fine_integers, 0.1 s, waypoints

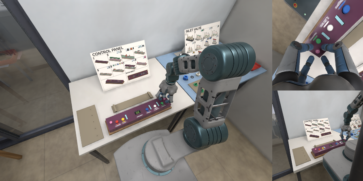R 357 -225 85, 0 0 -100, 100 -7 0, 43, tips 0 -31 158, 30 0 157, 0 30 158, -30 0 157. Base. Head -23 52. Camera 9 134 759, 56 -24 -79, -39 -92 0
35728,-22487,8451,-23014,-21359,-42,4251,0,-3149,15757,2982,0,15746,0,3002,15770,-2984,0,15745,0,0,0,-3968,9152

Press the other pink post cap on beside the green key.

36402,-23209,11444,-22941,-21410,-75,7021,0,-4474,15744,4318,0,15726,0,4379,15748,-4369,0,15725,-8,-1,1,-3947,9152
